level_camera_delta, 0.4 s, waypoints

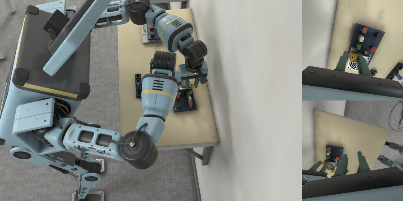R 23 1089 772, 1 100 0, -86 1 -51, 29. L 140 1198 917, 0 100 0, -99 0 -16, 28. Base. Camera 1272, -2 82 57, 100 3 0

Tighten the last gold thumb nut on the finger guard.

R500500500500500500500 L500500500500500500472 B500500500
